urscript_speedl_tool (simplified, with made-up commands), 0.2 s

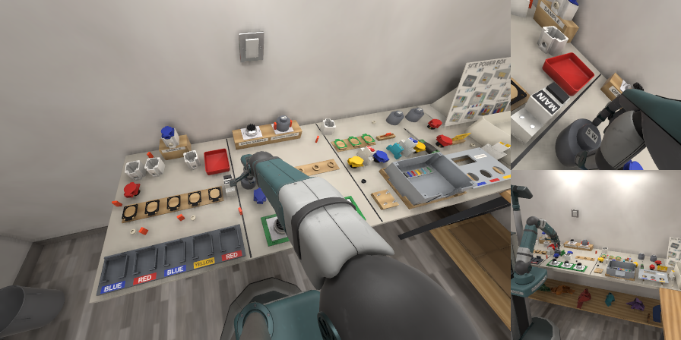R -28 572 376, 0 100 0, -28 0 96, 30, tips 15 16 124, 16 78 126, 6 44 74. Base. Head 76 55. Camera 633, 0 82 57, 100 0 0

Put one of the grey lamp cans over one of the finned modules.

speedl(in_tool([0.000, 0.000, 0.000, 0.00, 0.00, 0.00]), a=5)
rq_move(194)
set_thumb([-0.001, 0.024, 0.000])
set_index([-0.005, -0.026, 0.000])
set_middle([0.000, 0.000, 0.000])
set_base([0.000, 0.000, 0.00])
set_head([0.00, 0.00])
